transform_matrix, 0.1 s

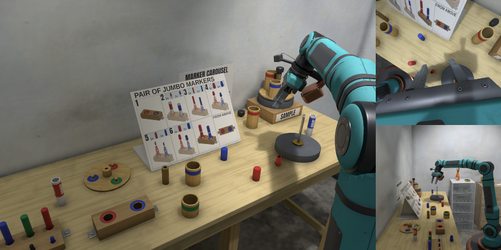R 603 -390 1034, 32 27 -91, 64 -77 0, 54. Camera -35 424 1483, 73 -48 -49, -55 -83 0
matrix: 0.695 0.643 0.322 0.603 0.584 -0.766 0.270 -0.390 0.420 0.000 -0.908 1.034; gripper: 0.054

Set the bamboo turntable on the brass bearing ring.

matrix: 0.692 0.645 0.324 0.632 0.583 -0.764 0.275 -0.310 0.425 -0.001 -0.905 1.031
